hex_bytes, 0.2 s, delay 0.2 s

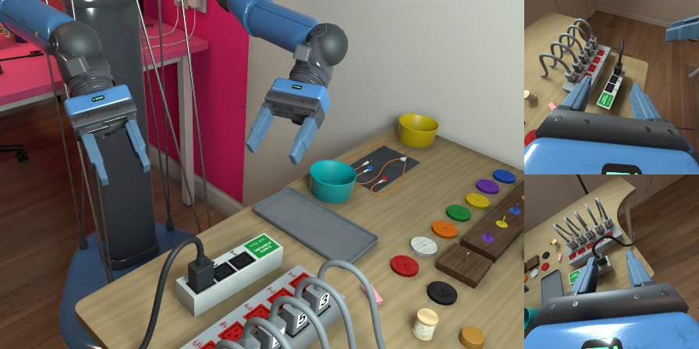R -182 417 633, 44 56 -70, -88 13 -45, 52. L 42 421 718, -40 53 -75, -85 9 52, 70. Camera 639, 3 55 83, 100 -5 0

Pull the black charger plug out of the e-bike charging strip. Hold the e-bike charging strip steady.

8447008C78A185A7077368887D39936D878E864416
